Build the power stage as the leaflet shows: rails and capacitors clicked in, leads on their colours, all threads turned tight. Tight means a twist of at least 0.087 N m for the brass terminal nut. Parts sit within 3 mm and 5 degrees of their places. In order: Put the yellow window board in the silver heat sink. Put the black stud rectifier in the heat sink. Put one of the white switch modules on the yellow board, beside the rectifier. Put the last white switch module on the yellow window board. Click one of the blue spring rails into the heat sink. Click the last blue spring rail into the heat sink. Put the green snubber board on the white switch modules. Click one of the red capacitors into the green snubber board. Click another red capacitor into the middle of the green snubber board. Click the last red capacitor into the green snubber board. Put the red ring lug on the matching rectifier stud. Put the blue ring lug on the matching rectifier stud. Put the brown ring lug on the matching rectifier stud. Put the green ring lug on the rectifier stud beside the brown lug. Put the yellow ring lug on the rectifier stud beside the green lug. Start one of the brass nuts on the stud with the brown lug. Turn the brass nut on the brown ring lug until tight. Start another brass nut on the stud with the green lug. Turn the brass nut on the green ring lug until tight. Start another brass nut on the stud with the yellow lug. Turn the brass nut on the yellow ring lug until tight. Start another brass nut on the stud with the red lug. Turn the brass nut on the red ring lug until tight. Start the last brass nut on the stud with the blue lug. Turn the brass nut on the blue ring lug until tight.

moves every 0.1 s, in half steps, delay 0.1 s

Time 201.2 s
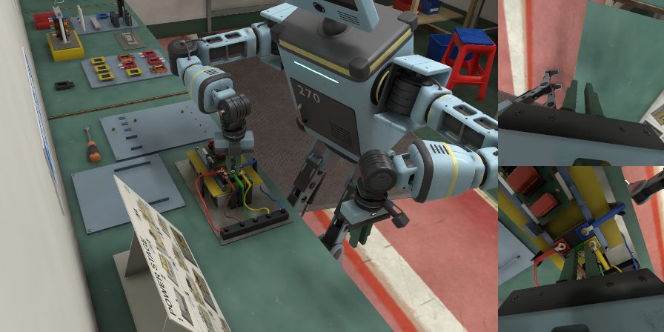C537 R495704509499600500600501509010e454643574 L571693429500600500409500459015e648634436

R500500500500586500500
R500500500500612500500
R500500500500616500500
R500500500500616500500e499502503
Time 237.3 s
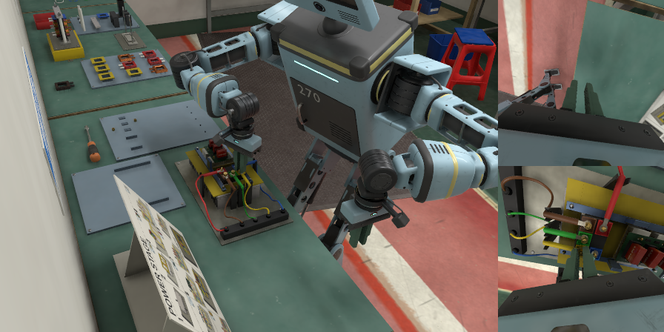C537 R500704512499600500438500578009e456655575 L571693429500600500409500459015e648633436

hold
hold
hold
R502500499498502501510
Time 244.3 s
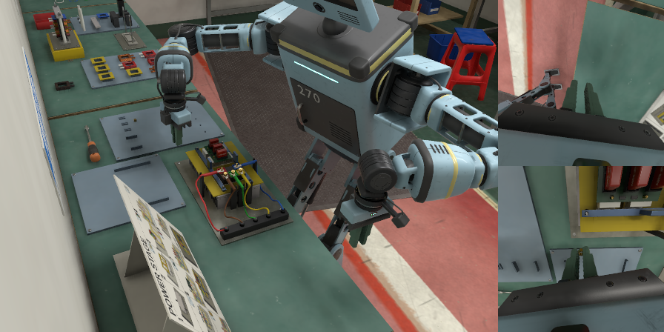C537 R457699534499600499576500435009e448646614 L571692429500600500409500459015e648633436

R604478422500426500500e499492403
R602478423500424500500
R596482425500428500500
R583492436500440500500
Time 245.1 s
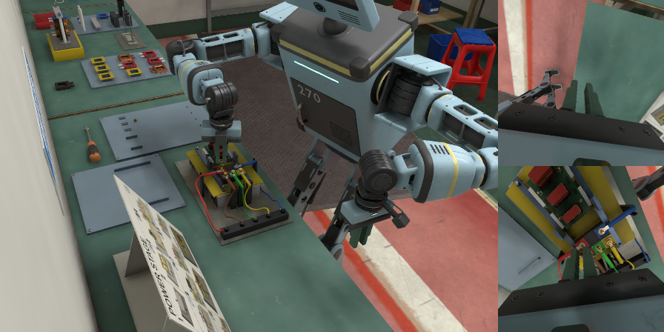C537 R486699513499600499600501503009e452647582 L571693429500600500409500459015e648633436

R502508499500500500500
hold
hold
R498508501
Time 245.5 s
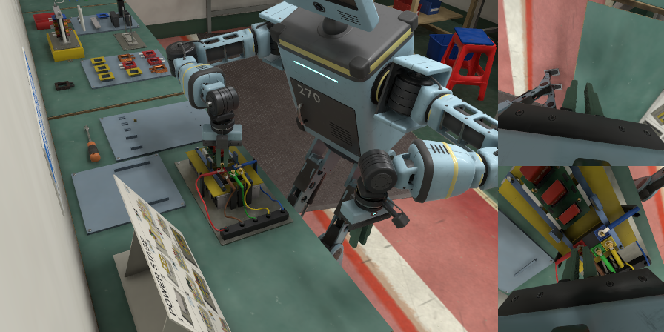C537 R486700512499600499600501504009e452648582 L571692429500600500409500459015e648633436

R500514500499500498500
R500516500
R500514500
hold
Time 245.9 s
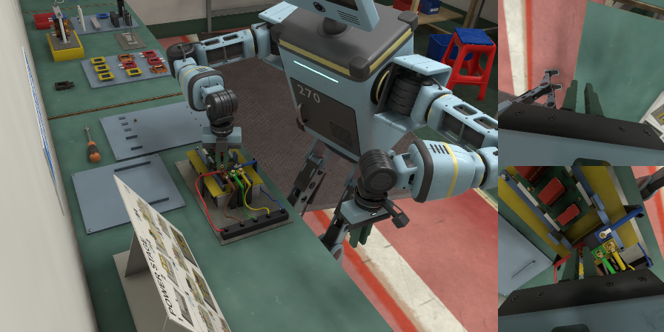C537 R486703512500600499600500504009e452650582 L571692429500600500409500459015e648633436

hold
R500504500500550500500e500500500
R500504500500600500500
R500504500500618500500
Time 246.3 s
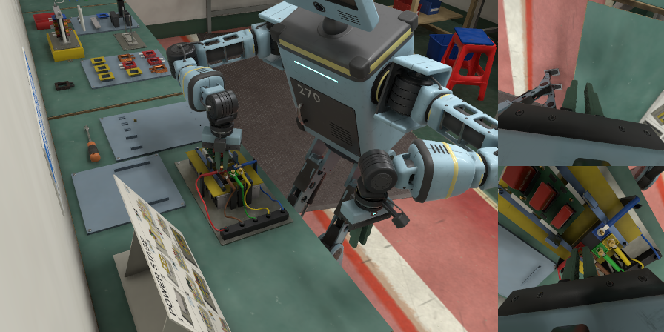C537 R486703512499600499595500468009e452650582 L571692429500600500409500459015e648633436

R500504500499620498500
R500504500499618498500e503512501
R500504500499620498500
R500504500501620497500
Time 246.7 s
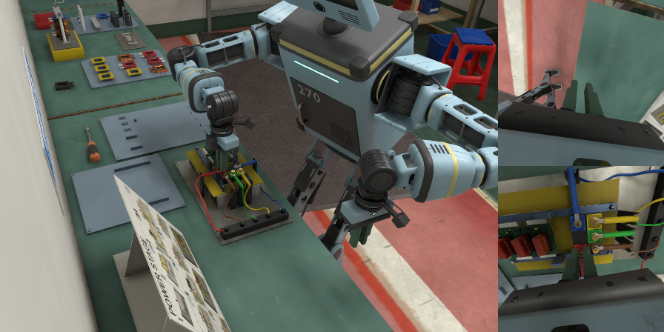C537 R486703512499600499535499406009e453653582 L571692429500600500409500459015e648633436

R500504500501620497500
R500504500499622498500
R501504502499620498500e503514503
R501504502499620498500
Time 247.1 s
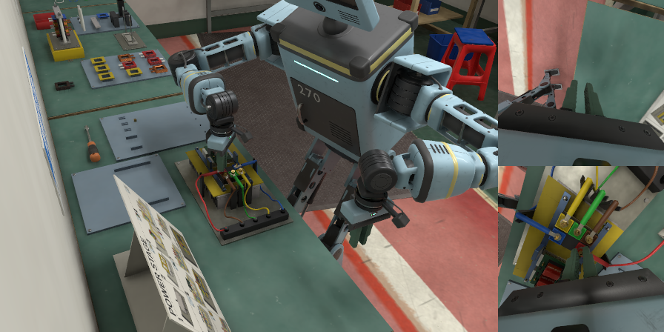C537 R486703512500600499448499414009e453656583 L571693429500600500409500459015e648633436

R501504502499620498500
R501504502501620497500
R501504502501620497500e504516499
R501504502501620497500
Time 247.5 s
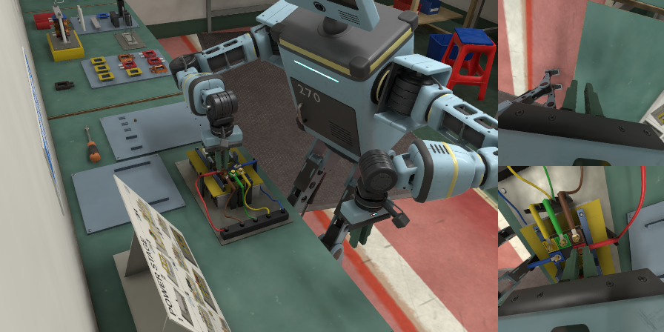C537 R486703512500600498401500487009e454660583 L571693429500600500409500459015e648633436

R501504502501620497500
R501504502501620497500
R501504502499618498500
R501504502499618498500e508520499
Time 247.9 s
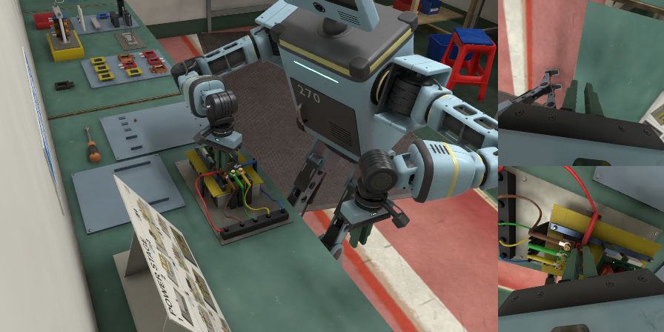C537 R486703512500600498428501570009e456665583 L571692429500600500409500459015e648634436

R501504502501618497500
R501504502501620497500
R500504500499622498500
R502504499499620498500e513526500
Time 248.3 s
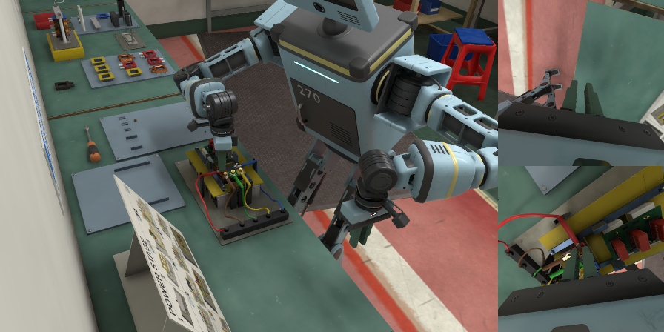C537 R486703512499600499509502600009e458670582 L571693429500600500409500459015e648634436

R502504499499612498500
R500504500499570498500
R500504500499526498500
hold
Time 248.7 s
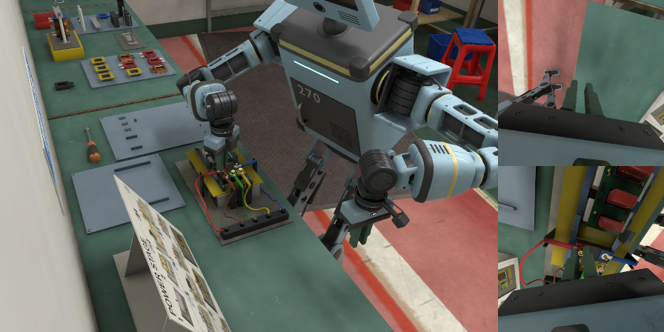C537 R486703512500600498559502581009e460673582 L571692429500600500409500459015e648633436

hold
R500500500500500500500
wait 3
R502502499500450500510e474446503
R502502499501400502504e460408506
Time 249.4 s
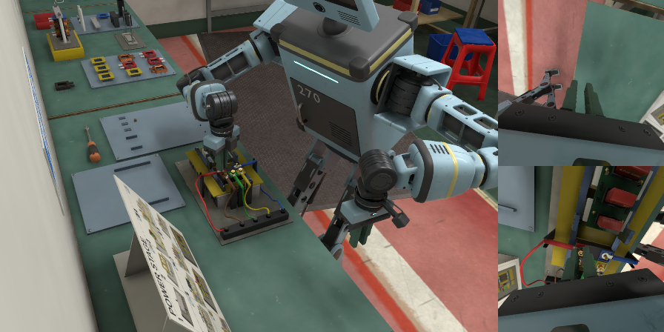C537 R486703512500600498555502583009e458669582 L571692429500600500409500459015e648634436

R498502501501384502500e472430504
R499500503500382500500
R501500502500382500500
R500496500500382500500
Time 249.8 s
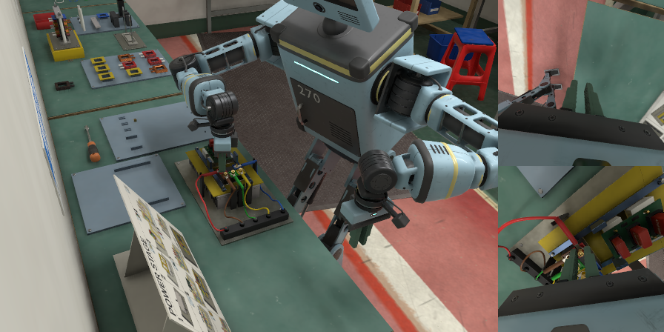C537 R486704512500600498471501596013e454659583 L571693429500600500409500459015e648634436

R500500500501382502500e496478499
R499500498501380502500
R500498500501382502500
R500500500500382500500
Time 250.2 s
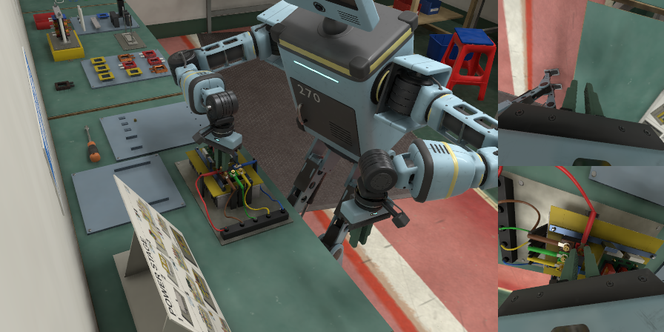C537 R486704512500600499407500537013e453655582 L571692429500600500409500459015e648633436

R500500500500384500500
R500500500501382502500e496482499
R500498500501380502500
R500498500500380500500
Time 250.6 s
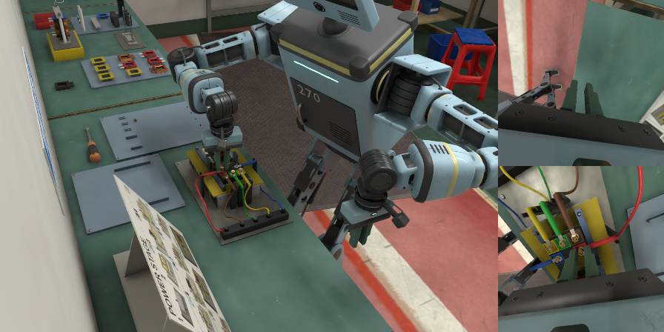C537 R486703512500600499419499442013e452652582 L571693429500600500409500459015e648633436

R500500500500382500500
R498500501499382503500e497484499
R500500500499380503500
R500500500500382500500
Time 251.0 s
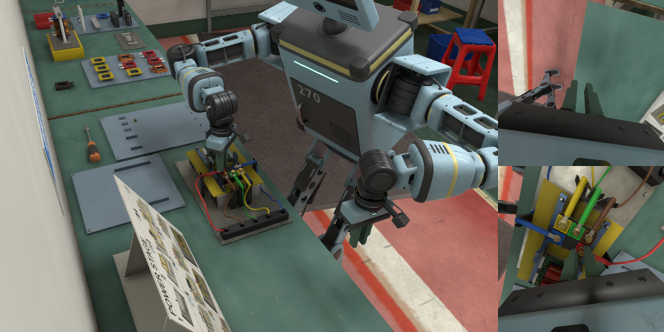C537 R486703512499600499483499401013e452649582 L571693429500600500409500459015e648633436

R500498500500380500500
R500498500501382502500e497484499
R500500500501382502500
R500500500500382500500
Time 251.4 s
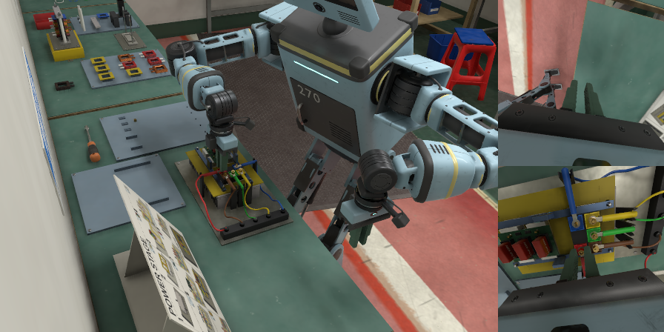C537 R486703512499600499567500425013e452646582 L571693429500600500409500459015e648634436

R500498500500382500500
R500500500498390501500e498488501
R502500499500432500500
R500500500500476500500
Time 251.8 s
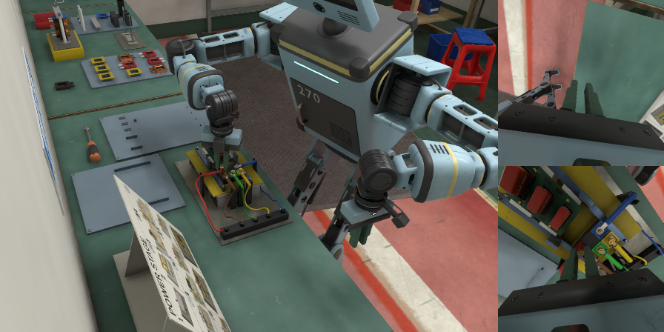C537 R486703512500600499600500498013e451645582 L571693429500600500409500459015e648634436

R500500500
hold
R500500500500510500487
R500500500500548500500
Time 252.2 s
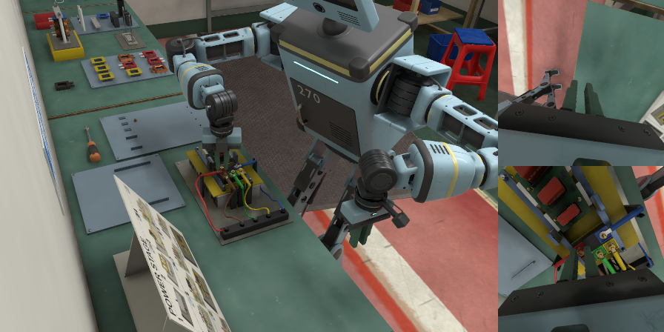C537 R486703512500600498600500502013e451645582 L571692429500600500409500459015e648634436

R500500500500590500500
R500500500500610500500
R500500500499614498500e502506499
R500500500499614498500
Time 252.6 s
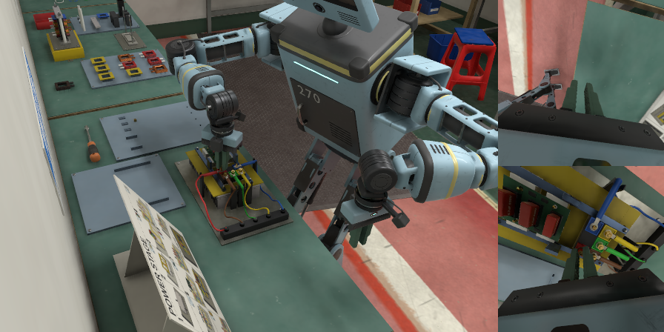C537 R486703512499600499580500440009e451647582 L571693429500600500409500459015e648634436

R500500500501616497500
R500500500501616497500
R500500500500618500500e501508502
R500500500500620500500
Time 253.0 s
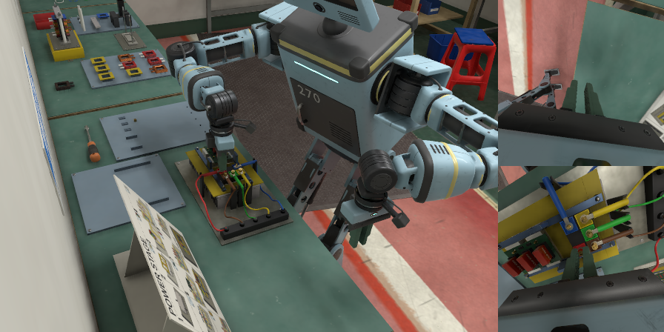C537 R486703512500600499505499400009e452649582 L571693429500600500409500459015e648633436

R500500500500620500500
R500500500499620498500e501508502
R500500500499618498500
R501500502501618497500
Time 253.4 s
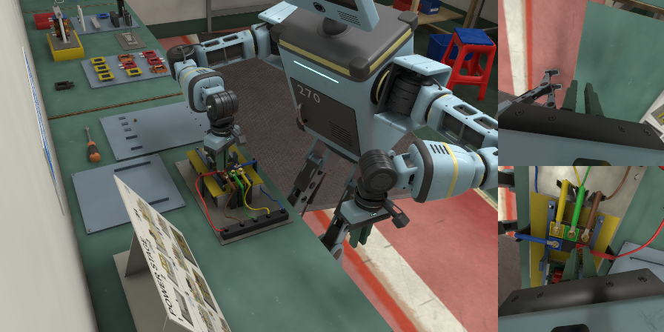C537 R486703512500600498418499443009e452651582 L571693429500600500409500459015e648633436

R501500502501618497500
R501500502499618498500e503510501
R501500502499618498500
R501500502501618497500
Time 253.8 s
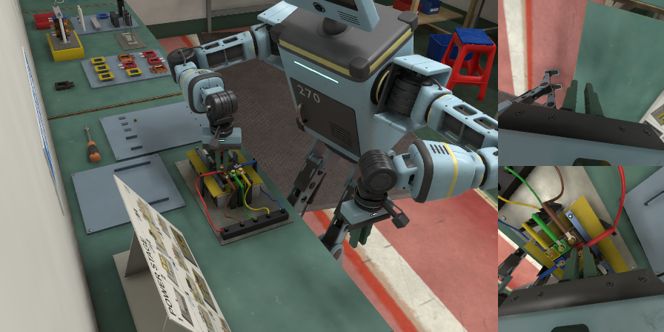C537 R486703512500600498402500517009e453654583 L571692429500600500409500459015e648633436

R503500501501620497500
R503500501501618497500e502512499
R503500501499618498500
R503500501499618498500
